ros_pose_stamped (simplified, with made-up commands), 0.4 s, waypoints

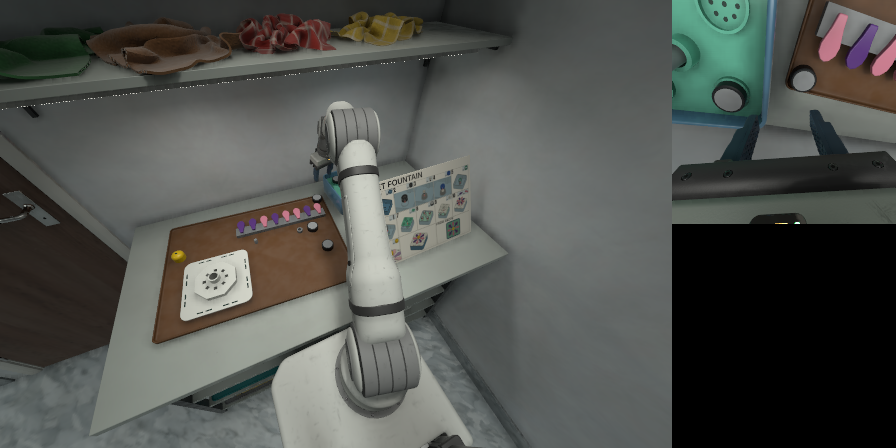R 749 -162 132, 23 6 -97, -27 96 -1, 57. Base. Camera -5 118 706, 61 -28 -74, -41 -91 0
pose: {position: {x: 0.7485, y: -0.1618, z: 0.1318}, orientation: {x: -0.134, y: 0.984, z: 0.012, w: 0.116}}
gripper: {position: 0.0572}
base: {forward: 0.0000, left: 0.0000, turn_left: 0.000}

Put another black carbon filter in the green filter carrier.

pose: {position: {x: 0.7423, y: -0.1285, z: 0.0666}, orientation: {x: -0.024, y: 0.991, z: 0.002, w: 0.130}}
base: {forward: -0.0005, left: 0.0000, turn_left: 0.000}
